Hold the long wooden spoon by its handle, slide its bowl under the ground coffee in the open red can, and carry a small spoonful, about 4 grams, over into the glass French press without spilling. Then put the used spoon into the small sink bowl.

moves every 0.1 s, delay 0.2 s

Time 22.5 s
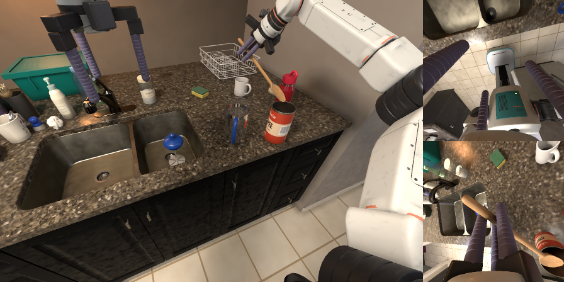C542 R529563437451576543563497578020e602547326 L447547340500600500593500538116e419497246

R507494493504501505500
R513491488507499509500
R518490485509499512500
R522492483510499515500
R523494482511499515500
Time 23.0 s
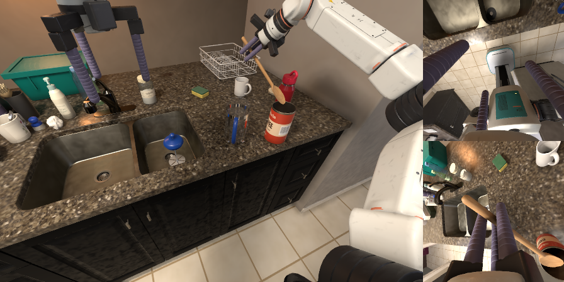C542 R533561434445567549564496577020e614555319 L447547340500600500593500538116e419497246

R523498481511499515500
R521502481511499515500
R522507481511499516500
R523513481511499515500
R520520483509500513500
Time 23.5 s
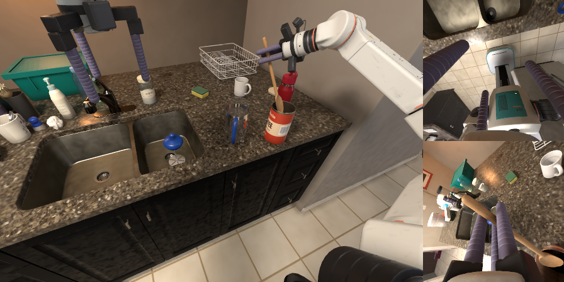C542 R546561424429537560564498577020e632574301 L447547340500600500593500538116e418497247

R516525486507500510500
R510527490505499506500
R505526493503499504500
R502522496
R500519498500500499500
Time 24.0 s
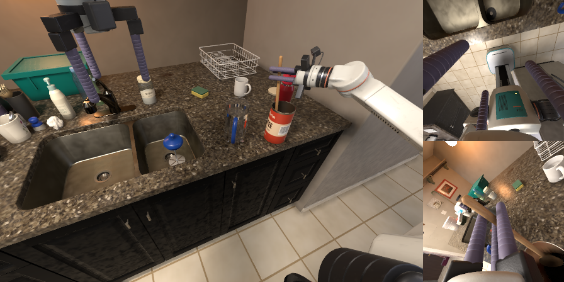C542 R555572418424515563564499577020e638584288 L447547341500600500593500538116e418497247

R498514499498500497500
R498509499496500495500
R498506499495500494500
R497505500495500493500
R497505501495500493500
